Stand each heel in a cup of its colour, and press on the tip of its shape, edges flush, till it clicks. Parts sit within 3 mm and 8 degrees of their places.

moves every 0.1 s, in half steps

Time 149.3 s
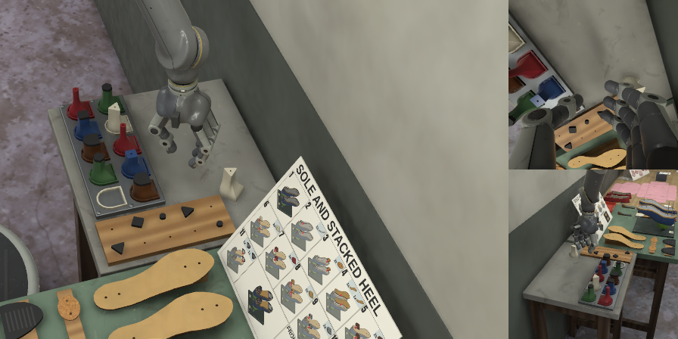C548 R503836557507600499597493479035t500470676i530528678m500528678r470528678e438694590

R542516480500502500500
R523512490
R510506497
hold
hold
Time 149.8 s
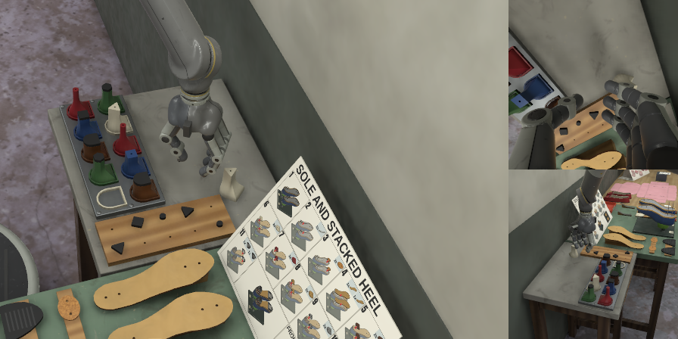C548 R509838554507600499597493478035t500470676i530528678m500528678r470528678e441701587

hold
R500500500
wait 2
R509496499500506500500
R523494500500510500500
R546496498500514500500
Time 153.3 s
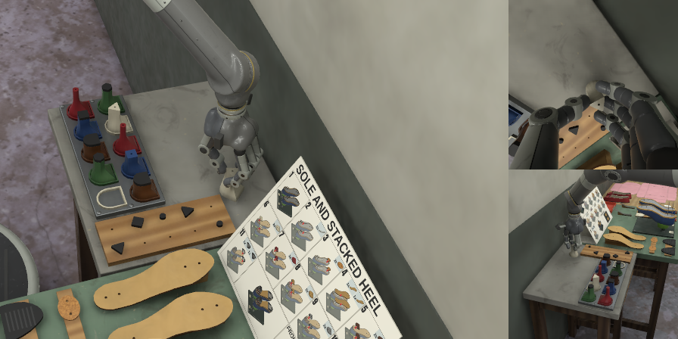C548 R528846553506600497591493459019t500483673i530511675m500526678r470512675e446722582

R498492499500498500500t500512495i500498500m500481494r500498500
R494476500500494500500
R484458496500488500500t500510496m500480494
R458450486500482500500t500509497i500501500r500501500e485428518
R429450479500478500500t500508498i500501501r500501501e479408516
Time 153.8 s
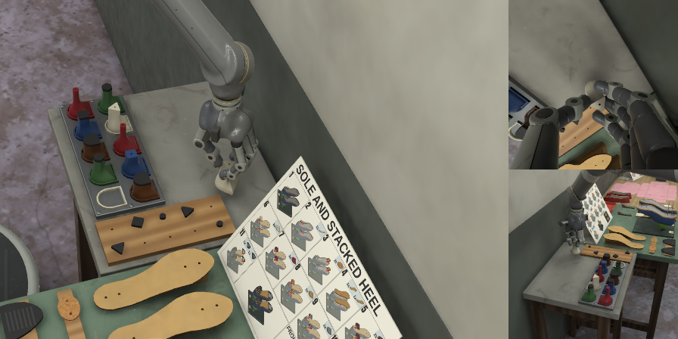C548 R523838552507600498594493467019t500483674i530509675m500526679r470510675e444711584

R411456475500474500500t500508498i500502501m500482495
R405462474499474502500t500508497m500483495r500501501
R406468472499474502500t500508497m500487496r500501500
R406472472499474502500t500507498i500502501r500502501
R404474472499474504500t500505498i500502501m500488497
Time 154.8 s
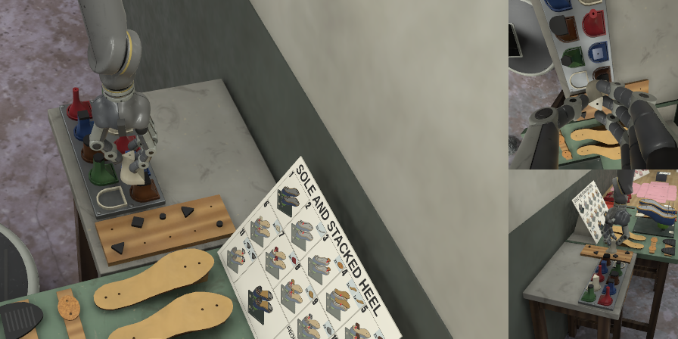C548 R471825537508600501598492517020t500480676i530514677m500523679r470514677e429668564

R442550484501474503500t500504498m500491497
R469562490501476503500m500490497
R487552495499480502500t500507498m500489497
R496532499500486500500t500510497i500498500m500488496r500498500
R499512502
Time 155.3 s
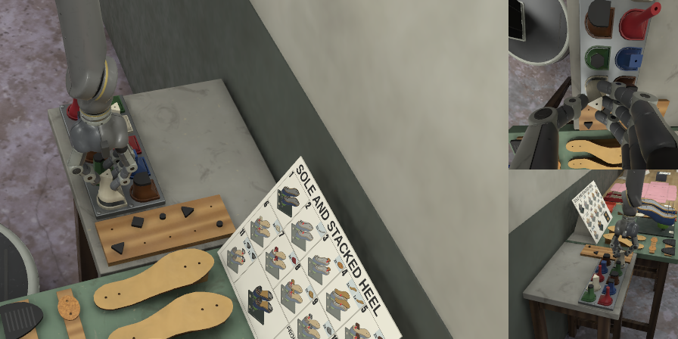C548 R462838535506600503593493537020t500480676i530514676m500523679r470515676e433674548

R499502502500498500500m500487496
hold
Rt500508498m500488497
Rt500507498m500489497
Rt500505498i500501500r500501500
Rt500504498m500489496
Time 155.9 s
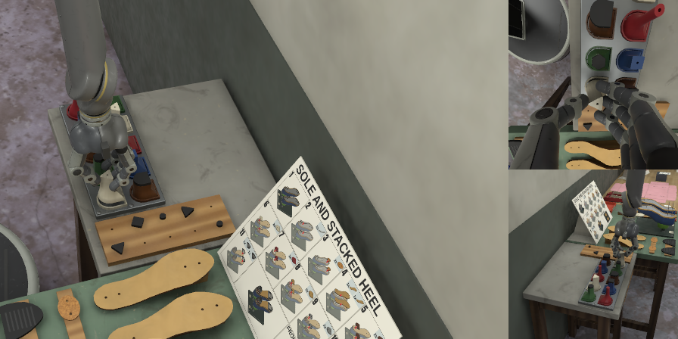C548 R462838535506600503592493538020t500480676i530513676m500524679r470513676e433674548

Rt500503499i500502501m500490497r500502501
R500500500m500491497r500502501
R500506500t500505499m500489497
R500512500501502498500t500506498
R503514499r500499500
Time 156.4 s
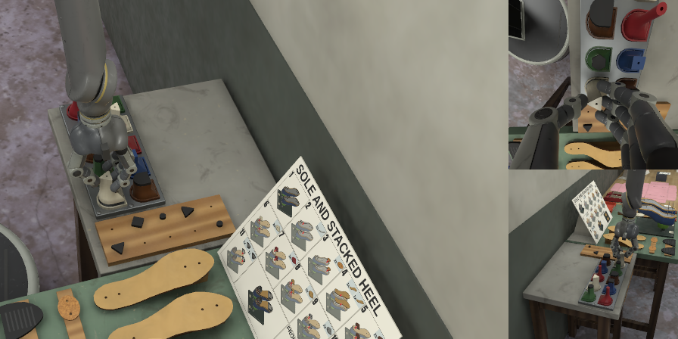C548 R462839535506600503592493537020t500479676i530514677m500522679r470515677e434675546

R500516500t500506498m500491497r500499500
R500514500t500505498r500500499
R500510500m500492497r500501500
R500506500
Rm500491498
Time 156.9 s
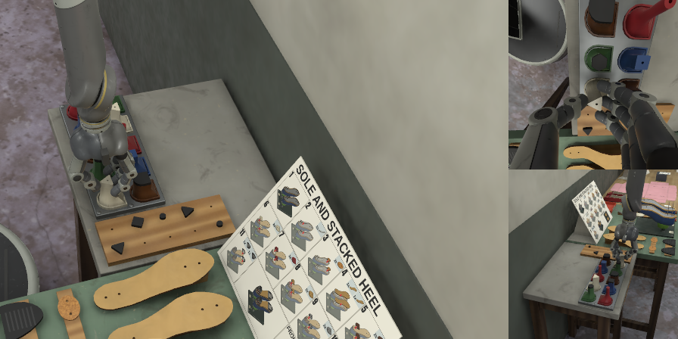C548 R462842535507600503593492537020t500479676i530514677m500523679r470515677e435677543

Rt500507498i500499500m500489497r500499500
hold
Rt500506499m500492498
R500502500t500502499m500497499r500501500
R500500500t500499500i500502500m500501500
Rt500497500i500503500m500502500r500503500
R500496500t500496500i500505500m500503500r500504500
R500484500t500495500i500505500m500504500r500506500
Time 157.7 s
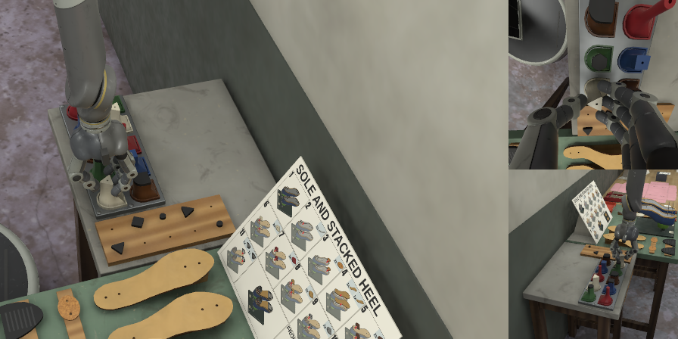C548 R462842535507600503593492537025t500477676i530516677m500525679r470517677e435677544

R502472501499500502500t500488500i500515501m500511500r500514501
R514468497499500504500t500485500i500519501m500514499r500519501
R527472496498500506500i500517501m500510499e504498579
R533482493497498507500i500510500e510512579
R527490496496498509500m500501500r500504500e512520564
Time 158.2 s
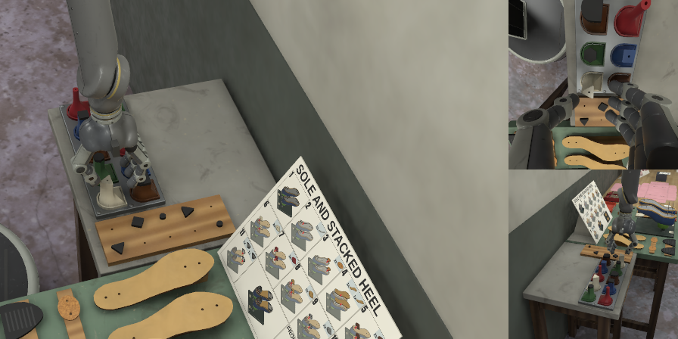C548 R467835534503600502593496538053t500462676i530536678m500538678r470536678e435675558

R514496497497500507500e507514537
hold
hold
hold
Rt500499500i500501500r500501500
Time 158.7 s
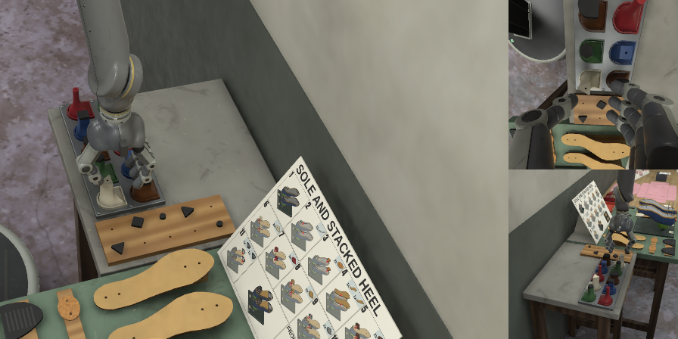C548 R469834533500600501593500538054t500461676i530537678m500538678r470537678e436677563

Rt500492502i500512502m500507502r500512502
Rt500476505i500537502m500524504r500537502
Rt500457503i500565493m500536503r500565493
Rt500454498i500575477m500545498r500575477
Rt500468496i500551479r500552478
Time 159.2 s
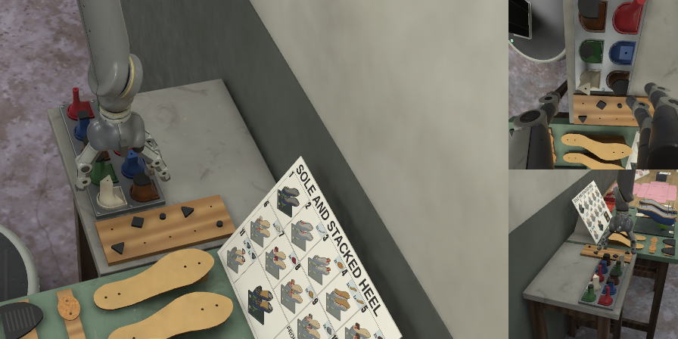C548 R469834533500600500593500538136t500420680i530608670m500579681r470608669e436677563

Rt500484496i500526484r500522487
Rt500490497i500510492r500510492
Rm500502499
R501500498t500501498m500497499
R507502498t500512500m500489500
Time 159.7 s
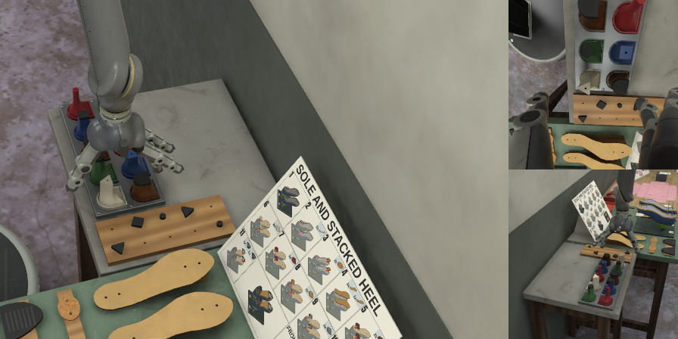C548 R469834533500600500593500538152t500408676i530624657m500589678r470624657e436677563

R514506497m500489500
R517510496t500510499m500489500
R519510495t500508499m500490499
R519510495t500507499m500489499
R519512496t500506500m500489500
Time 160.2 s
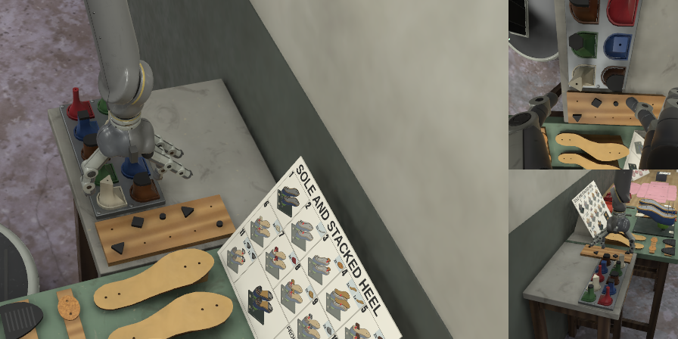C548 R473837532500600501593500538124t500424676i530625657m500571678r470625657e438681563

R517512496t500506500m500488500
R519512495t500507500m500487500
R517512494t500508500m500488500
R517512496t500509499m500488500
R519510496t500509500m500488497
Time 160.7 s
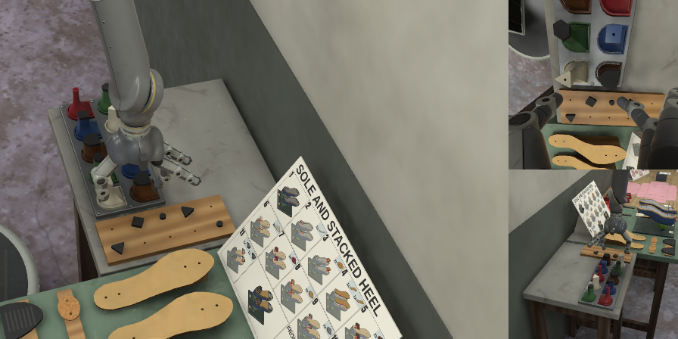C548 R479841531500600501593500538094t500434676i530625657m500552678r470625657e440686563

R519512495t500509500m500488493
R517512494t500509500m500488487
R517512494t500510500m500487485
R519512496t500510500m500489489
R519512496t500510498m500490494
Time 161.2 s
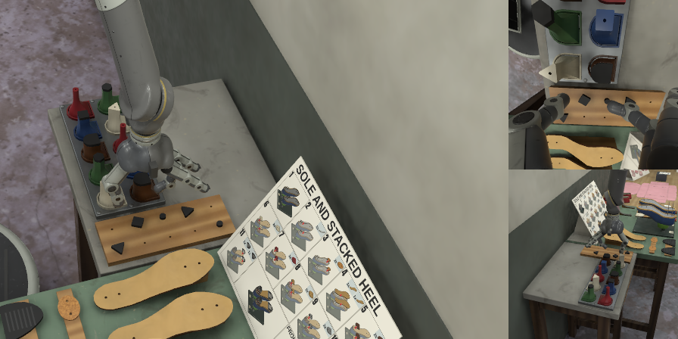C548 R484844529500600501593500538062t500447676i530625657m500532661r470625657e442691563

R519512495t500511492m500491498
R517512496t500512487m500487499
R517512496t500512484m500493500
R517512496t500512488m500495500
R517512494t500509493m500497500
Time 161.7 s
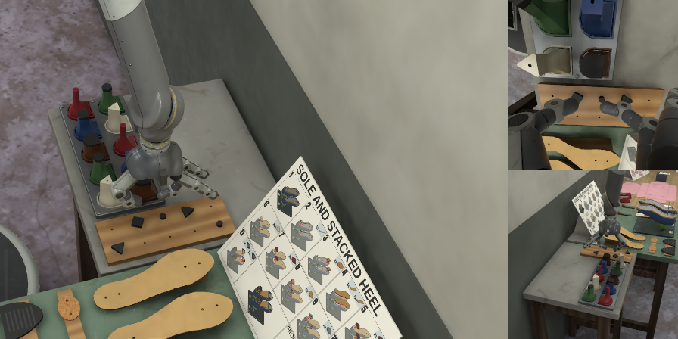C548 R488847528500600501593500538034t500464660i530625657m500521660r470625657e444696562

R519512495t500507498
R517514496t500505500
R517512496t500505501
R517510496t500507500
R514510497
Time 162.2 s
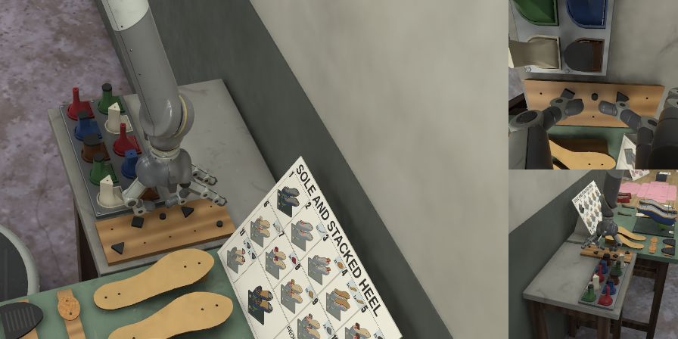C548 R493851527500600501593500537023t500473658i530625657m500519660r470625657e446702561

Rt500506500
Rt500505500
Rt500500499m500497499r500499501
R500500500t500502498i500497503m500493497r500496504
Rt500500499i500500499m500499499r500499500
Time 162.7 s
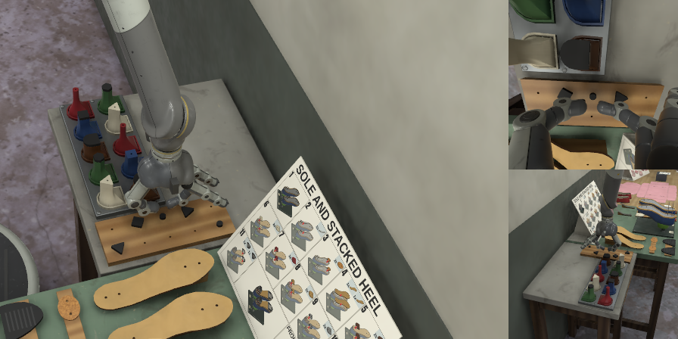C548 R494851526500600501593500538014t500478657i530624658m500515658r470623658e446703561

Rt500503499i500498501m500497499r500499501
Rt500501501i500502498m500504502r500503497
Rt500501501
R500502500t500502501m500502502r500503497
R500516500t500501499i500499501m500497499r500502498e504518506
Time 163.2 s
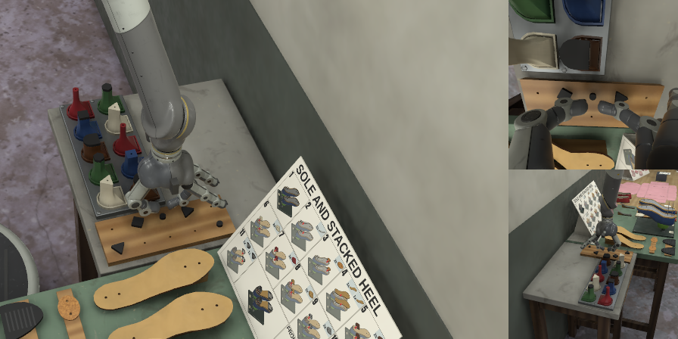C548 R494852526500600501593500538015t500479658i530625657m500517660r470622659e446703561

R500530500t500501500i500500501m500499500r500503497e505526504
R500530500t500501500r500505496
R500522500
R500512500r500503497
hold
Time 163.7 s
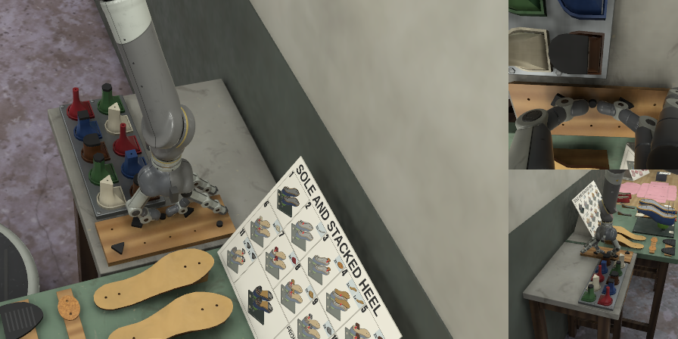C548 R494858526500600501593500538012t500481658i530624658m500516660r470625657e448709561

hold
Ri500501499
Rt500504500m500496500
Rt500505500m500495500
Rt500505500
Rt500500499m500499500
Rt500501498i500500499m500496497r500498502
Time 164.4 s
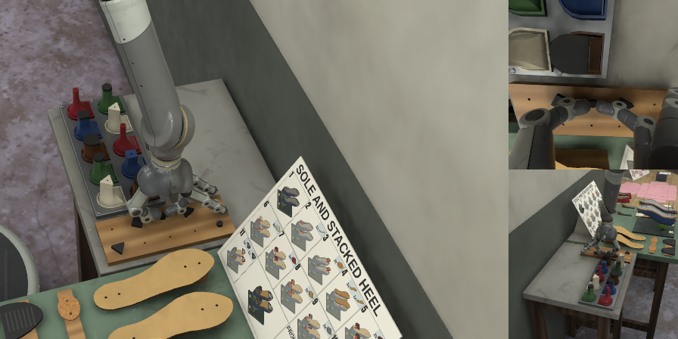C548 R494858526500600501593500538007t500483659i530623658m500514661r470625657e447709561

Rt500502498i500497502m500495497r500493506
Ri500495504m500495497
R500498500t500503499i500497502r500492506
R500494500i500499500r500492506
R500486500i500501499r500492506
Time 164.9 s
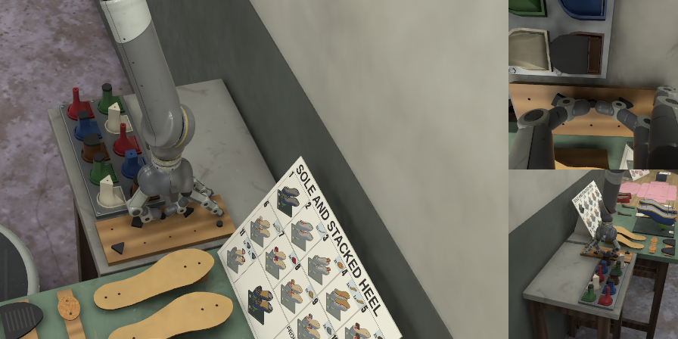C548 R494857527500600501593500538007t500483658i530613667m500513659r470616664e447708561

R500478500t500504498i500501499m500495498r500492505
R495460507i500501499m500494498r500492505
R489446517t500505498i500499500m500493497r500492505
R479438539r500492505
R466440562i500501499m500492496r500492505
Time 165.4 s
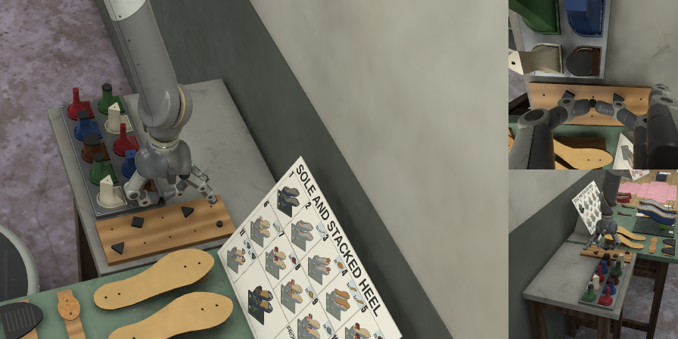C548 R492846531501600501593499538006t500483658i530606672m500513660r470604672e444696565

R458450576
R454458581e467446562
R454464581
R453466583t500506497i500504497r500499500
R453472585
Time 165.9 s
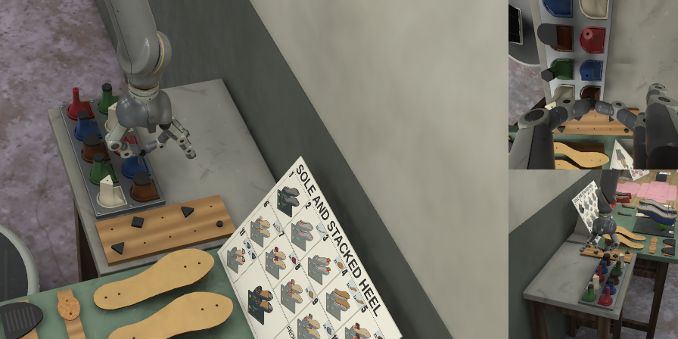C548 R479834553501600500593499538006t500483658i530603673m500513660r470598675e435680580

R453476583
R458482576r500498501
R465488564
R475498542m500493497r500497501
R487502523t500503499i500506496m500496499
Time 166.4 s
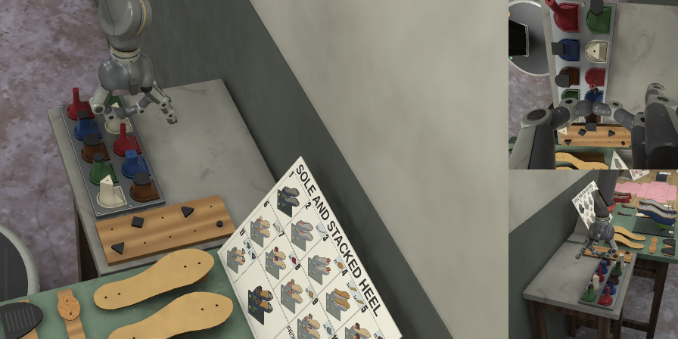C548 R469829572501600500593499538000t500487656i530602674m500507657r470596676e426673591

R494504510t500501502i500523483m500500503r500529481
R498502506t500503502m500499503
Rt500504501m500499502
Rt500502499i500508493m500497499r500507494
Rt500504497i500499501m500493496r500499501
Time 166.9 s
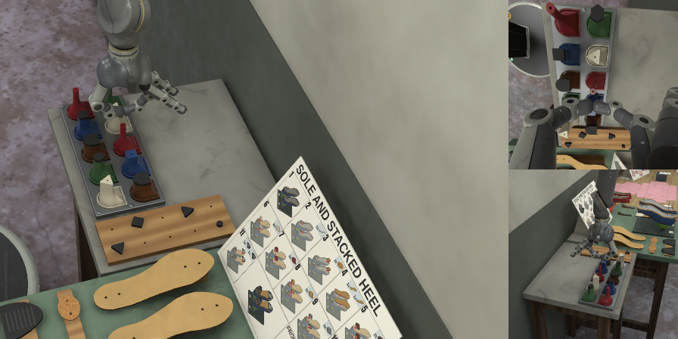C548 R468830573500600500593500538000t500488659i530624658m500508661r470624658e426673592

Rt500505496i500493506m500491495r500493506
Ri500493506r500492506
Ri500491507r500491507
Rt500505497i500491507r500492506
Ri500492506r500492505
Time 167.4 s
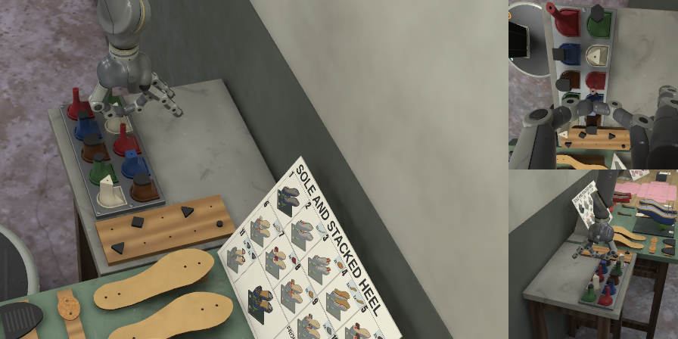C548 R468830573500600500593500538000t500489658i530614666m500507660r470614666e426673592

R500502500r500493505
R503510497t500502498i500501499m500497497r500499500e507512505
R508524490501500503500t500496499i500510492m500505499r500511492
R515544482502500505500t500491500i500510492m500510500r500516487
R520560476502500505500i500510492m500510501r500514489
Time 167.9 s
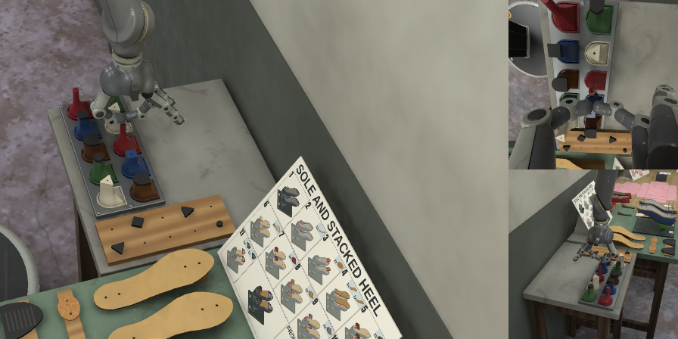C548 R470835571498600501593502538002t500486657i530613667m500511659r470616664e430679591

R521564474502502505500i500508494r500508493
R517556477502502505500
R512538485
R508522490502500501500i500506495
R504508495
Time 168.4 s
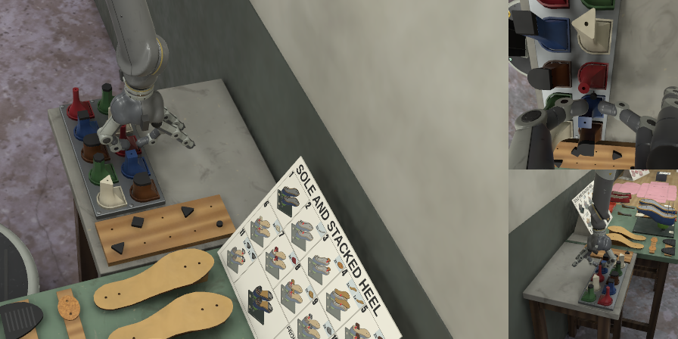C548 R474848566494600503593505537015t500480658i530621660m500518660r470624657e438692586

hold
R500500500i500502498
hold
R500500500
hold
Ri500503497
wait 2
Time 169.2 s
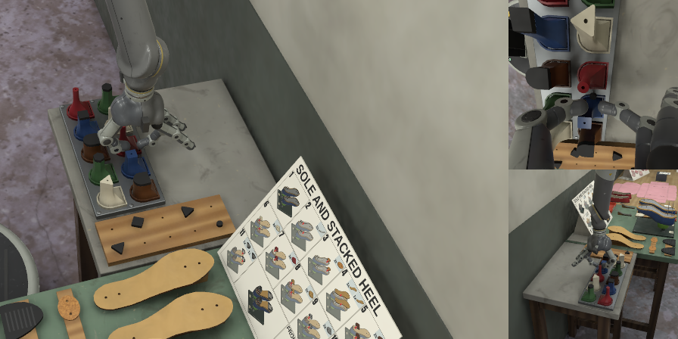C548 R474849566494600503593505537015t500480658i530623659m500518660r470624657e438692586

R500508500
R497516501
R497522501
R500524500
R498522499
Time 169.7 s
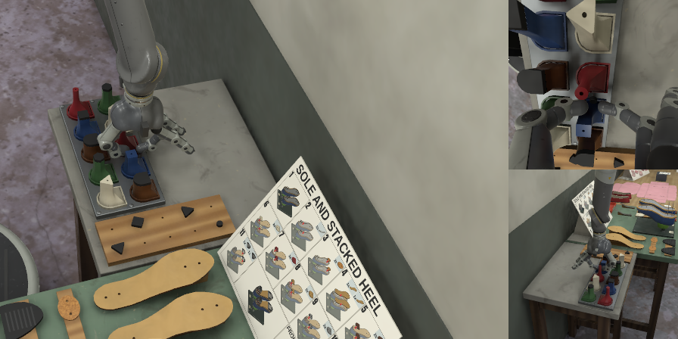C548 R474853566494600503593505537015t500480658i530622659m500518660r470624657e440695585

R497516501
R499506502500500500500
R500502500
hold
hold
Rt500504500i500502498m500496500
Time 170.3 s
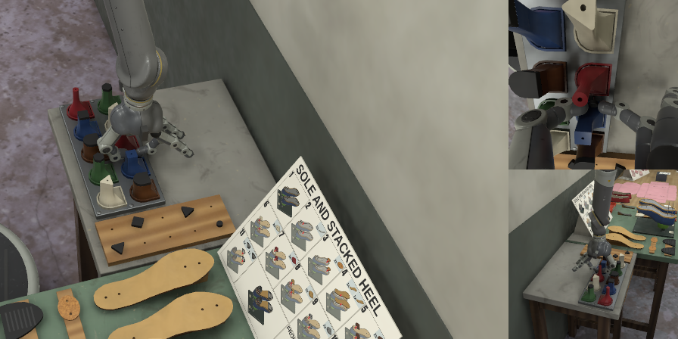C548 R473856566493600503593505537015t500480658i530622659m500518660r470624657e441697585

Rt500505500m500495500
Rt500505500m500495500
Rt500504500i500503497m500495500
Rt500499499m500499499
Rt500501498i500502498m500496497r500498502
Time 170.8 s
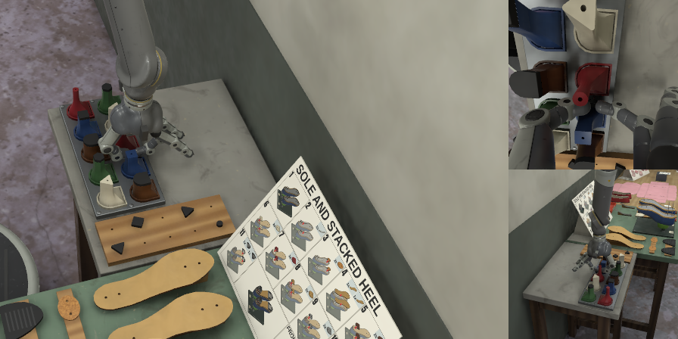C548 R473855566494600503593505537007t500484658i530621660m500514661r470624657e441697585

Rt500502498i500499501m500495497r500495504
Rt500503498i500497502m500495497r500493506
R500498500t500504498i500495504m500494497r500492506
R500496500t500505498i500494505m500493497r500492506
R500494500i500492506r500492506
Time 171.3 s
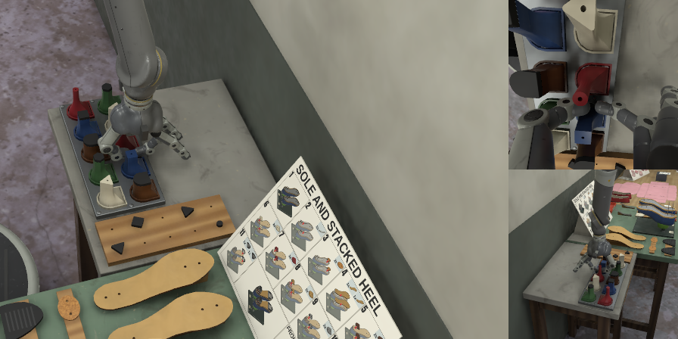C548 R474855566494600503593505537007t500483658i530616664m500513660r470616664e441697585

R500488500i500492506r500492505
R500482500t500505497m500492496r500492505
R500476500i500496503r500492505e489482511
R500474500i500498501r500492505
R500480500r500492504
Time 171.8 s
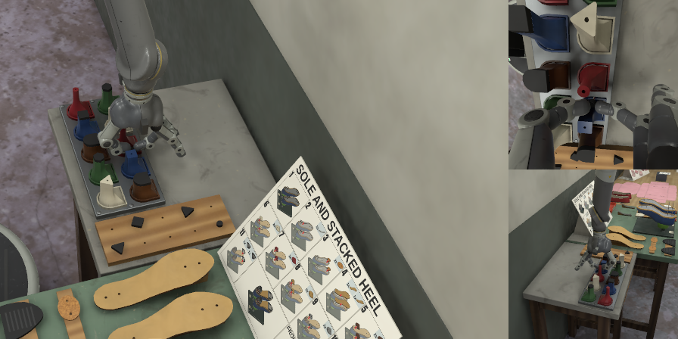C548 R473850566494600503593505537007t500483658i530608670m500513660r470604671e439693586

R500488500r500491504
hold
hold
hold
hold
hold
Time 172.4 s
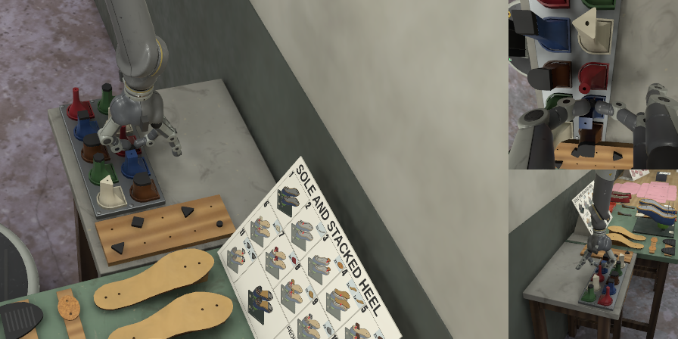C548 R474849566494600503593505537007t500483658i530603673m500513660r470596675e438692587

R500484500
R500466500
R499452502497500501500
R497448503493500502500
R493460512485500501500
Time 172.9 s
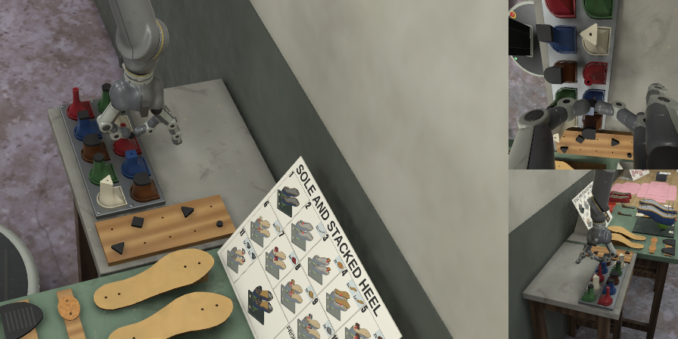C548 R473839567493600501593506537007t500483658i530603673m500513660r470596675e434685590

R490476520475500499500
R487484523468500500500e448518608
R486486525463500501500e439528614
R486486525461500500500e430546621
R486486525463500501500e426558615
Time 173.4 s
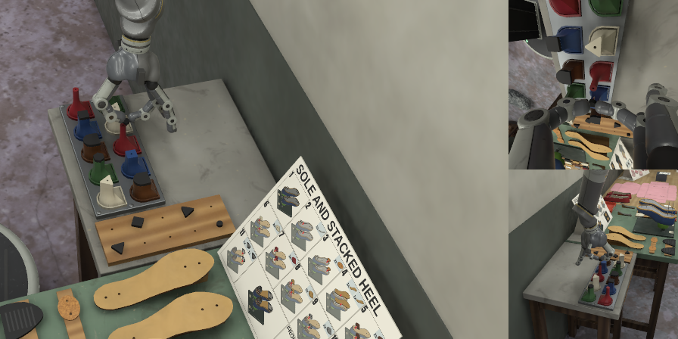C548 R469833572493595469593517533007t500483658i530603673m500513660r470596675e419689618

R490488522470500499500
R492492516478498500500
R495496507
R499498504494500500500
hold
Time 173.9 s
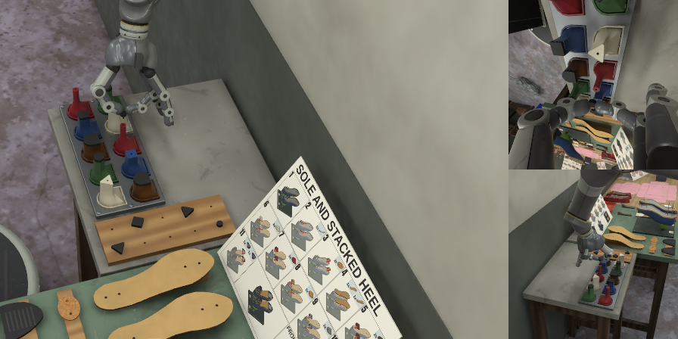C548 R468831575494590456593521530007t500483658i530603673m500513660r470596675e408698631

R499500502
hold
hold
hold
hold
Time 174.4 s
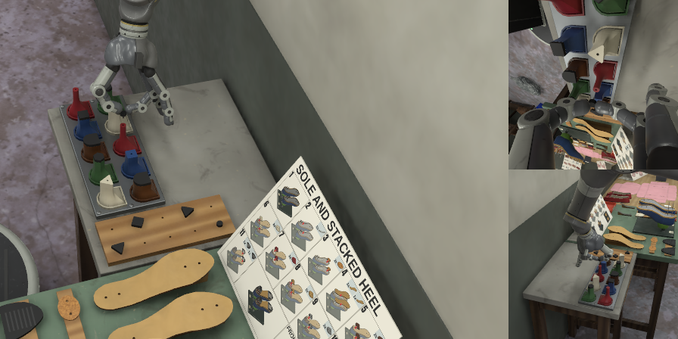C548 R468831575494589456593521530007t500483658i530603673m500513660r470596675e408698632

R499502497
R499506497
R499508497
R501510498
R501512498
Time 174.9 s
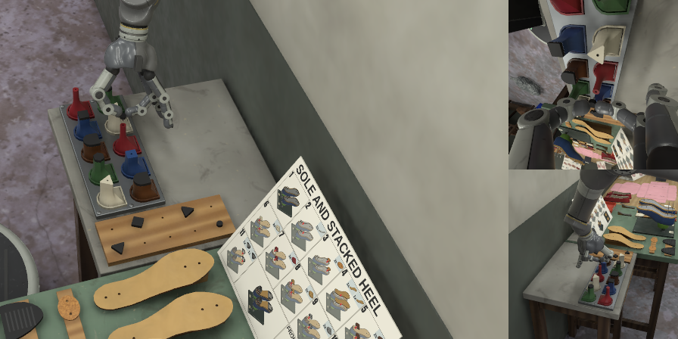C548 R468833575494589456593522530007t500483658i530603673m500513660r470596675e409699632

R500514500
R500512500502500501500
R500510500
R500508500
R500506500
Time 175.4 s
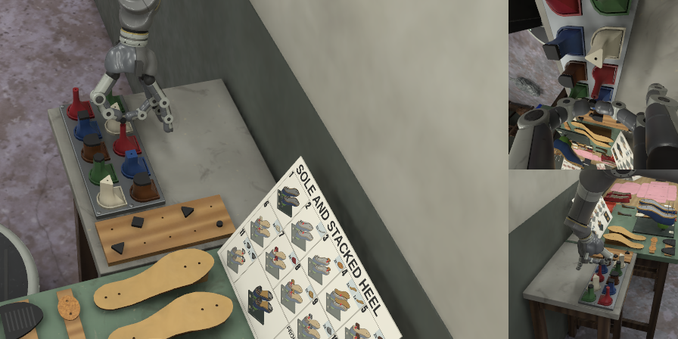C548 R468836575493590456593522530007t500483658i530603674m500513660r470596675e410701631

R500506500
R500506500
hold
hold
R500504500t500504498i500504498m500494498r500499501
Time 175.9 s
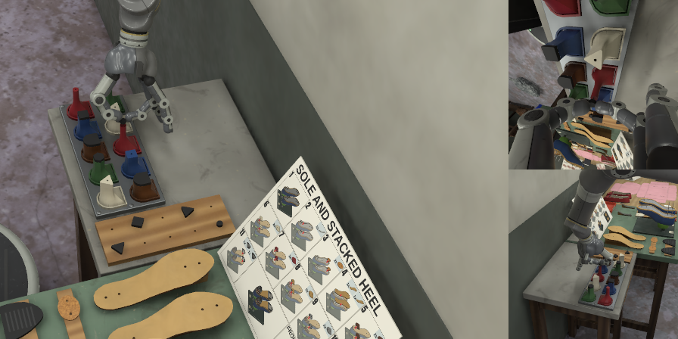C548 R468837575493590456593522530007t500483658i530603673m500513660r470596675e410702631

R501506498t500501499i500501499m500498499
Rt500499500i500499500m500501500r500501500
Rt500498500i500499501m500502500r500500499
R500502500t500498500m500503500
R500498500
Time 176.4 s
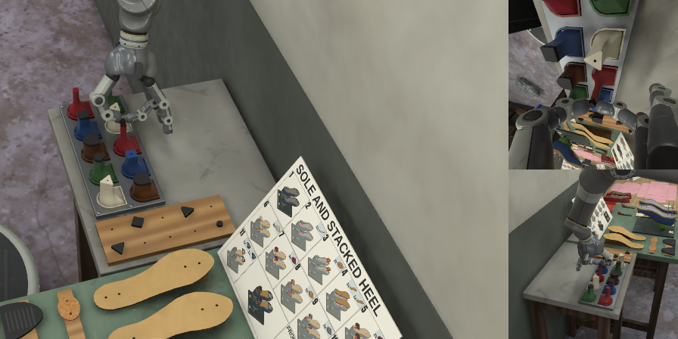C548 R468837575493590456593522530010t500481658i530604673m500515660r470595675e411702631

R499496497511500498500t500498500i500502499m500502500r500504498
R500494496525502497500t500500501i500508495r500512495
R500492494530504494500t500501500i500511493r500515492
R500492494530504494500t500501500i500515489r500520488
R498492495530502494500
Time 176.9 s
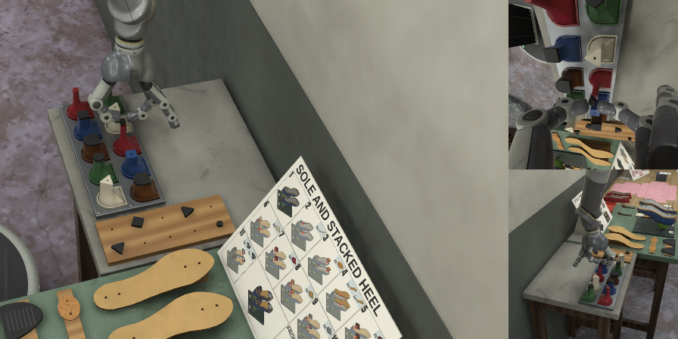C548 R468836574496597475594512532012t500481658i530613667m500516660r470609668e419688617

R500492496530502494500i500508493r500510493
R500494494531504497500i500506494r500508494e542452392
R500496496529504496500i500505496r500506495
R499498497519502496500r500505496
hold
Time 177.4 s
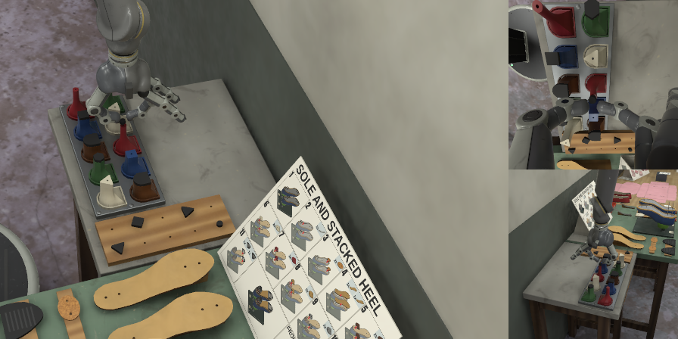C548 R468835574500600500595500531012t500481658i530624657m500516660r470623658e428676591

R499500502
hold
Rt500504500m500496500
R501504498t500503499i500499501m500495498r500499501
R500508500t500503500i500500499m500497500r500501500
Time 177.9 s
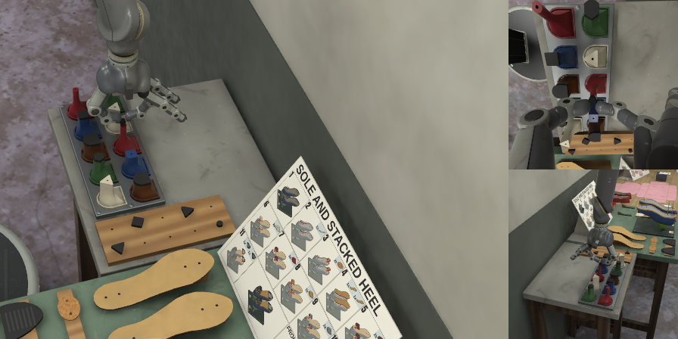C548 R468835574500600500595500531006t500483658i530624657m500513659r470624657e429676590

R500512500t500503498i500499501m500495497r500498502
R500512500t500507496i500495504m500490494r500493506
R497514501t500506497i500493506m500492496r500490508
R500516500r500491507
R500516500t500502500i500492506m500497500r500494504
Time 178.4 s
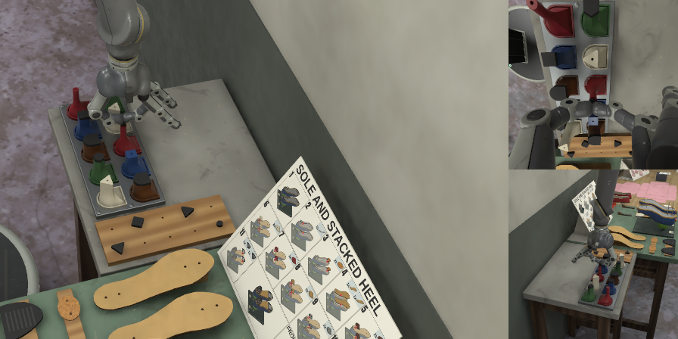C548 R468838574500600500595500531000t500488654i530618663m500507655r470611668e430678589

R498516499t500501501i500492506m500498501r500497502
R498516499i500492506
Rt500500502i500492505m500499502r500502499
Ri500492505
Ri500492504
